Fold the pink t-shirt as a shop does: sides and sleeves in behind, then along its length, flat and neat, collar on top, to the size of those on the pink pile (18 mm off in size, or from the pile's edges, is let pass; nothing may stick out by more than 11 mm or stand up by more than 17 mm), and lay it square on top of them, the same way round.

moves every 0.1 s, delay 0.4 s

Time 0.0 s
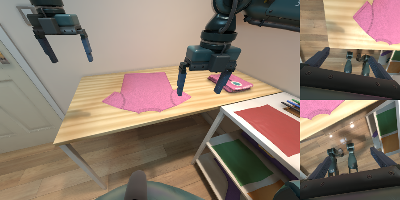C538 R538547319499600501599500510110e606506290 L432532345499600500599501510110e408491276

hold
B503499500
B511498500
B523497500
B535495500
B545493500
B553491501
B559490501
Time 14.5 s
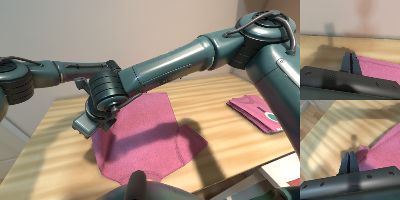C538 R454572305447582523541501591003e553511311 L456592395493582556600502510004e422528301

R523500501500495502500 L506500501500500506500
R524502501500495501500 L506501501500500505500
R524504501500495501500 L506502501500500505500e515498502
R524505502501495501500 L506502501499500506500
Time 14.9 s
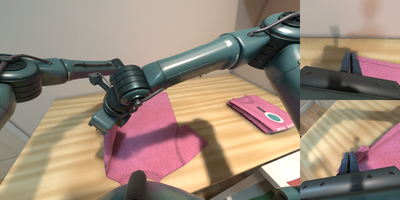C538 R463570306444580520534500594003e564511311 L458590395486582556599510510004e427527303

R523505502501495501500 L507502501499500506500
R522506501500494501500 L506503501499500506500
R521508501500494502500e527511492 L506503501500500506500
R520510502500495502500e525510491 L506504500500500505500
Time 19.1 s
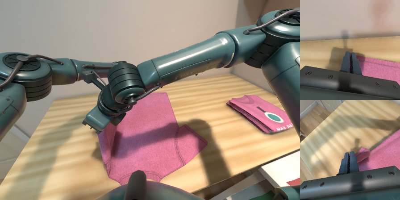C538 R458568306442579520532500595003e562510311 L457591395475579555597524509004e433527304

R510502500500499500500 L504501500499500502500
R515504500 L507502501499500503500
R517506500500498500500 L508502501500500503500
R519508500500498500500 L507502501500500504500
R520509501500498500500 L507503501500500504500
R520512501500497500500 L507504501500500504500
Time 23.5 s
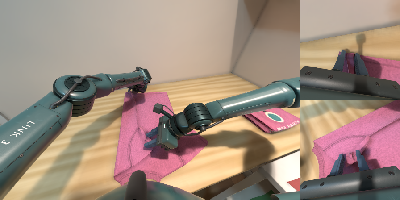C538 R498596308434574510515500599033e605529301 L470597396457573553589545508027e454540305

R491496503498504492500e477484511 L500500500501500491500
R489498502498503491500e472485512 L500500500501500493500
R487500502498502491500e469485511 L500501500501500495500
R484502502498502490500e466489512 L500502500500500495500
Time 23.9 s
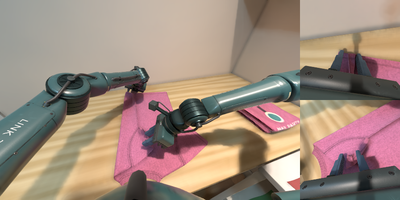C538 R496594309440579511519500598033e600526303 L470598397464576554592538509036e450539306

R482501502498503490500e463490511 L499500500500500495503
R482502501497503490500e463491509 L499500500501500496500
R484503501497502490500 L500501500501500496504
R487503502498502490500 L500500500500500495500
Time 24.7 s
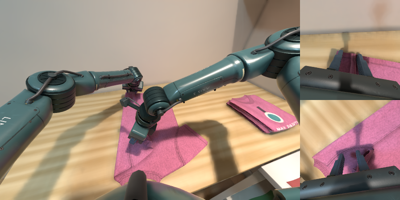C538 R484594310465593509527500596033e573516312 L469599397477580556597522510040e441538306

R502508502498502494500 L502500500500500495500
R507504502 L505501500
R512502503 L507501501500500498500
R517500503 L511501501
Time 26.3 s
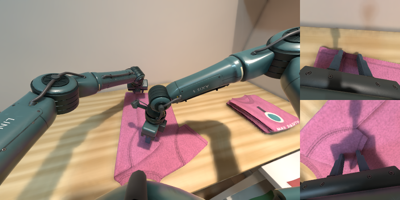C538 R501601315486599505533500594033e577516311 L481599398492582557599503510040e444539306

R515500503 L508499500
R513499502 L506499500
R510497502 L505498500
R508493503 L504494499
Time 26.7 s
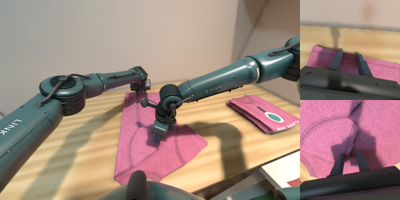C538 R509601316486599505533500594033e586517308 L485600398493582557600501509040e448541306

R506490503 L504492498
R505488503e504492495 L503490497
R504489503 L502490497
R503490502 L501492498
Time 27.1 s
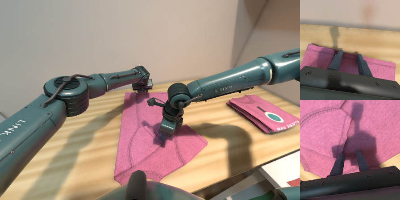C538 R515600317486599505533500594033e591517306 L488599398495582557600500510040e450541306

R502492502 L501494498
R501495501 L501496499
hold
hold
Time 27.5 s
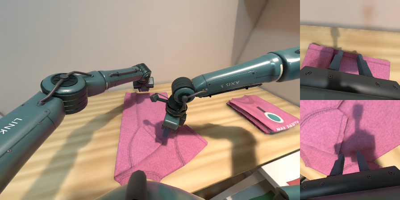C538 R517596318486599505533500594033e594515303 L489595397494582557600500510040e449539306

hold
R505498505500503500500 L496498493500501500500
R510495510501505501500 L491495485499503500500
R514493515501507502500 L486492479499504500500e466480498
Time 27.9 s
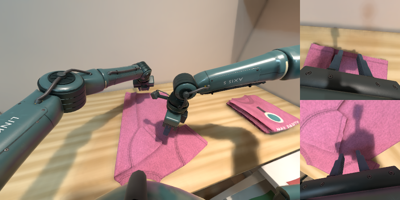C538 R518593319486599505533500594033e595514303 L490594397494582557600500510040e449538306

R516492517501508502500 L486491476499504500500
R518491521502509502500 L486490472498504500500
R519490524502511503500 L486489468498505500500
R520490527502512503500 L488488464498506500500
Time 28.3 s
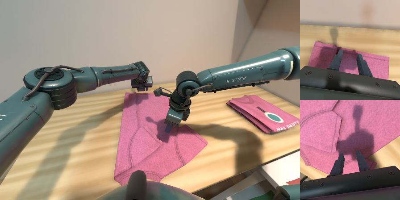C538 R521592322486599506538499593033e597515301 L487592392496582557600500507040e443535306

R520489529503513503500e510499491 L489488462497507500500
R518490531503514503500e507498493 L492489461497507500500
R515492532503514504500e504500497 L494491461497507500500e475485486
R511495532503514504500 L497494461497507500500
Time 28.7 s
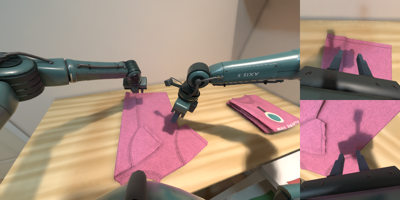C538 R529588331483598511551499586033e604515297 L481588380500583555600500500040e428526303

R507496532503514503503 L500495461497507500497
R501498533504513503500 L503497461498509501500
R498499534505513503500 L507499460498510501500
R495501536505513503500 L513500458498511500500e492493493
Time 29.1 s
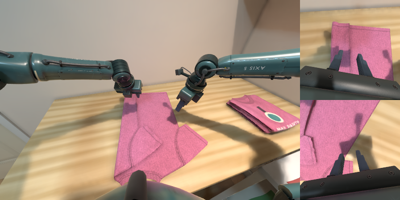C538 R536584345480596518568500574033e608516294 L478583363506585552599500489040e414520297

R494501538506514502500 L519500457498512500500e498492496
R493502539506514502500 L524500457499513501500e505493500
R493502539506513502500 L528500458499513501500e510495504
R492502537506513503500 L531500462498512500500e517496507
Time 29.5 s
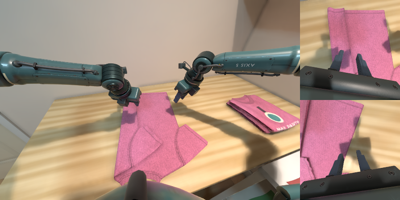C538 R536583359480594527581500559036e605517297 L481582346512587549597500476037e407518292

R492502535506513503500 L533500466498512500500e520497509
R492503530506513503500 L534500472499513500500e522497509
R493503525506512502500 L533501479499513500500e523498509
R493503520505509501500 L534501486500511499500
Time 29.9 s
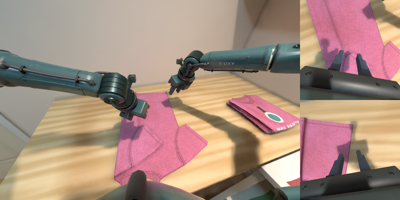C538 R533584376484591538591499541036e596518303 L491582328520587545591501459037e408515292

R493504517504506501500 L536502491501509498500
R493505515503504501500 L540504494502508498500
R493506513503503500500 L543505495502508498500
R492507511503503500500 L546507496502508497500e537506508
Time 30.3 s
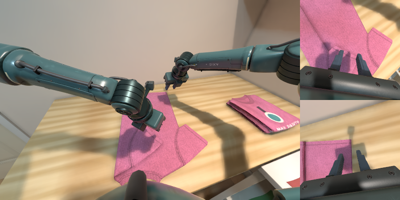C538 R529585388488587548597500524036e587519308 L506583317527588539582500443037e418513296

R492507511503503500500 L546509497503509497500
R493508509502503501500 L545510498503509497500
R493509508502503501500 L543511500502508497500
R495509507502503500500e488502503 L539511501502507498500
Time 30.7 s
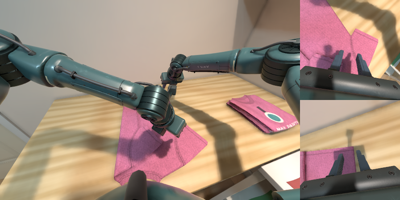C538 R526588394491585552598500518036e581521311 L524585315534586537574500433037e431516301

R495509506502503500500 L533511501502506498500
R497509505 L527511501501505498500
R497510503501501500500 L522513502501504498500
R499509503 L517513501e515508499
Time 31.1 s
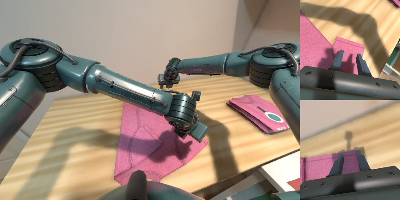C538 R523591398492583555599501513036e575524313 L543589314542584535565500424037e447520303

R499507502500501500500 L513511501501501499500
R499505501 L507506501
R499502500 L502503500500501500500
L500500500
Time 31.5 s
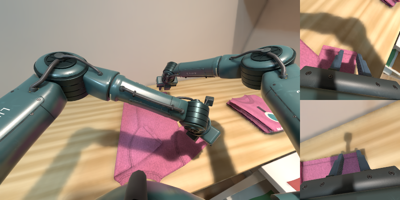C538 R522595400494582557599500510036e571526314 L554594315546582534560500420037e457526303

hold
hold
hold
R500502500 L499502500
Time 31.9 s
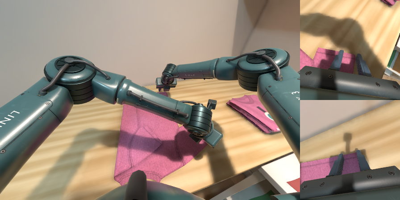C538 R521597400494582557600500509036e570527315 L557597315546582534559500419037e460528303

R500505500 L498505501
R500507500 L498507502500499500500
R500507500 L498508502
R500507500 L498507501
R500506500 L498506501
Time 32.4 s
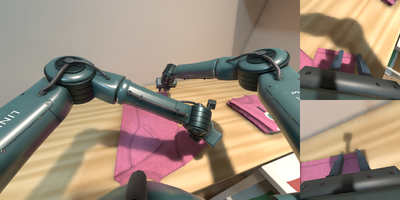C538 R521597400494582557600500509036e570527315 L556597315546582534559500419037e460528303

hold
R500501500
L500500501
hold
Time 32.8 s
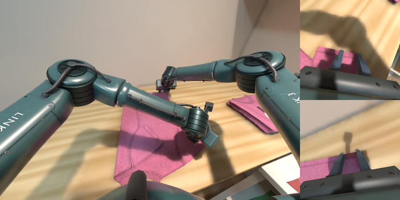C538 R521600400494582557600500509036e570529315 L556600316546582534560500420037e460530303

hold
R500501500 L500501500
R500502500 L500503500
R500503500 L500504500
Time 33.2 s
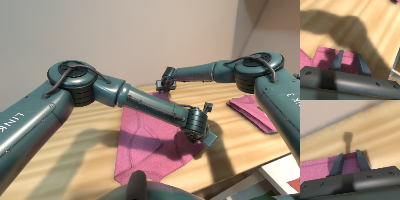C538 R521601400494582557600500509036e570530315 L555601316546582534560500420037e460531304

R500503500500500500497 L500504500
R500504500 L500503499
R500504500 L500503500500500500497
R501504499 L500504500500500500508
L500504500
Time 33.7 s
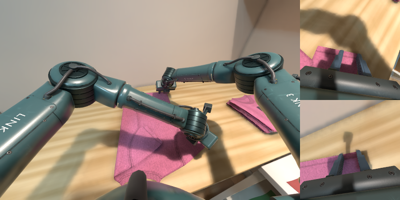C538 R521602400494582557600500509036e570530315 L555602316546582534560500420037e460531304

R501505500 L500505500
hold
R501505500500500499503
hold
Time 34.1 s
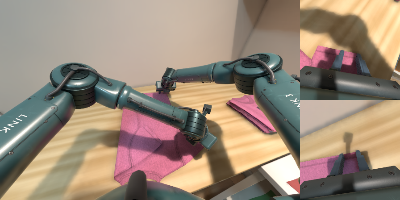C538 R521602400494582557600500509033e570530316 L555603316546582535560500420034e460532304

hold
R500505500499500500497
hold
R500505500499500500490
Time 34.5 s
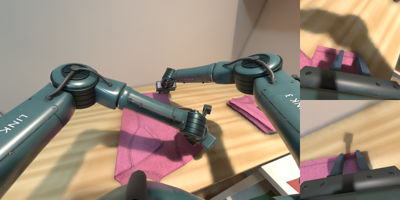C538 R521602401494581558600500509035e570530316 L556603317546581535560501420035e460532304

hold
R501505500499500499509
hold
hold
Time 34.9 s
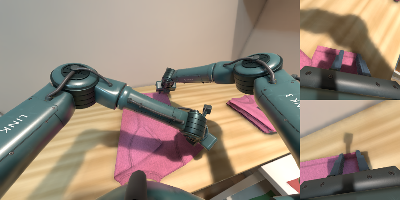C538 R521602401494581558600500509033e570530316 L556603317546581535560501420034e460532304

hold
R500505499499500500494 L500504500499500500495
R499505499 L499504500
R498505499499500500490 L499504500499500500492
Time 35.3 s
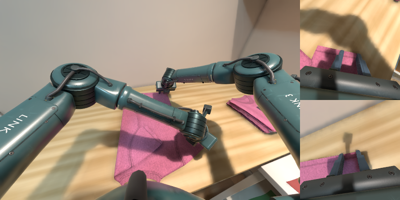C538 R522602401495581558600500509035e570530316 L555603317546581535560501420035e460532304

R498505500 L498504500
R498504500499500499496 L498504500499500500495
R498505499
R498505499500500500494 L498504500499500501495
